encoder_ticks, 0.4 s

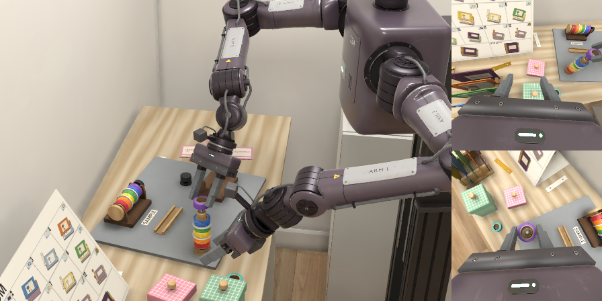R joints 81 21 -101 102 -46 -27 -68, 480 85 166, 36 40 -84, 74 -67 0, 40. L joints 91 101 -116 123 -24 -6 -104, 464 337 208, 64 -30 -71, -44 -90 -1, 58. Torso joints 820. Base. Camera 518 1576 1171, -5 -86 -50, -100 6 1
2969,2284,893,3204,1521,1743,1274,40,3087,3192,733,3448,1770,1984,868,58,820,0,0,2048

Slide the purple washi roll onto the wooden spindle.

2961,2282,886,3195,1534,1741,1262,38,3087,3193,733,3448,1769,1985,868,58,820,0,0,2048
